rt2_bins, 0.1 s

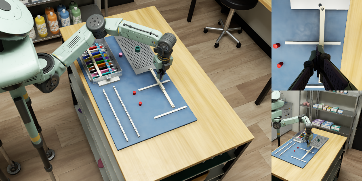R 785 -136 104, -1 4 -100, 100 0 -1, 0. Base. Camera 186 -983 1289, 30 54 -79, 91 -41 6

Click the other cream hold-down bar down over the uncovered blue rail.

0 131 123 119 130 128 128 202 128 128 128
